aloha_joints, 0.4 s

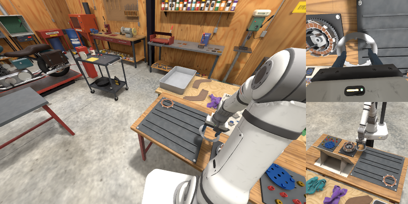R joints 21 17 129 0 35 -2, 424 -143 983, 0 0 -100, 33 94 0, 69. Torso joints 546. Base. Camera 5 164 1584, 73 12 -68, 17 -99 0
[0.374, 0.289, 2.248, 0.001, 0.607, -0.034, 0.62, 0.546, 0.000, 0.000, 0.000]

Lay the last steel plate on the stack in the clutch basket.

[0.622, 0.275, 2.266, -0.010, 0.599, -0.244, 0.65, 0.546, 0.000, 0.000, 0.000]
